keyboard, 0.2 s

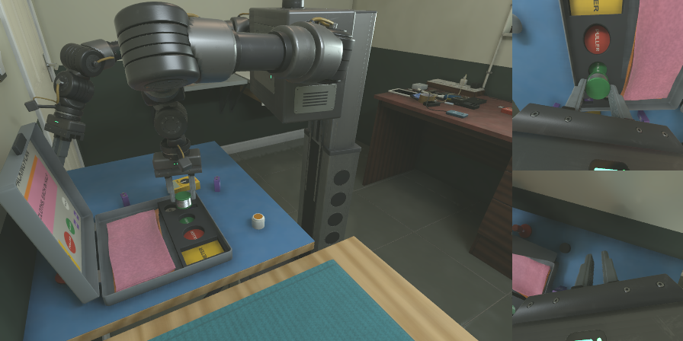R -553 385 744, -27 87 -42, -85 0 53, 16. L -194 441 658, 0 100 1, -98 0 -22, 41. Base. Camera 1329, 0 49 87, 100 0 0

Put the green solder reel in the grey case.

L> d1 f15 s2 x10
